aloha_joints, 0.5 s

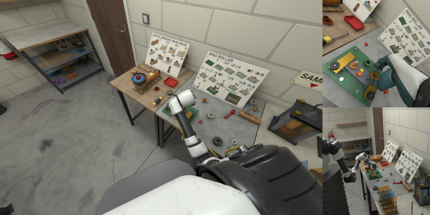R joints 7 10 105 -18 -88 48, 440 -360 95, 0 0 -100, 64 -77 0, 22, tips 15 27 124, 24 64 125, 6 64 125, -10 43 56, -22 41 51. Torso joints 456. Base. Head -22 52. Camera 60 -32 701, 57 -23 -79, -38 -93 0
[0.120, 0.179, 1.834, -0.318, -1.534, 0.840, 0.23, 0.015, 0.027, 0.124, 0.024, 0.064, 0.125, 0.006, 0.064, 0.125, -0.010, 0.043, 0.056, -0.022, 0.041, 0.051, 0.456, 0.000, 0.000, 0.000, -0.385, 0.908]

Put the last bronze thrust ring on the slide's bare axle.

[0.093, 0.192, 1.834, -0.296, -1.500, 0.868, 0.07, 0.016, 0.043, 0.120, 0.023, 0.055, 0.123, 0.006, 0.056, 0.122, -0.010, 0.042, 0.056, -0.021, 0.041, 0.051, 0.456, 0.000, 0.000, 0.000, -0.385, 0.908]
